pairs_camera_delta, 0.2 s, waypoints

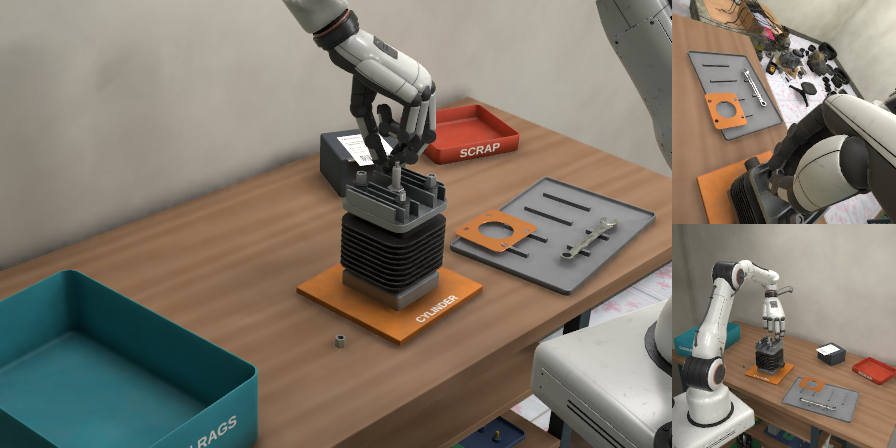R 76 -101 1605, -3 88 48, 100 6 -3, 2, tips 21 54 176, 33 78 178, 9 77 177, -14 57 90, -30 56 81. Base. Camera 904, 2 -87 -49

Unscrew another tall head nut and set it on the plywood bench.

position x=+1 y=-2 z=-3 rotation rx=+1.2 ry=-20.8 rz=-11.5 grip=-2 thumb thumb_x=+1 thumb_y=+9 thumb_z=-3 index index_x=-1 index_y=-4 index_z=-1 middle middle_x=+0 middle_y=-3 middle_z=-1 ring ring_x=+0 ring_y=+0 ring_z=-4 little little_x=+1 little_y=+1 little_z=-3 | base forward=+0 left=+0 turn_left=+0.0
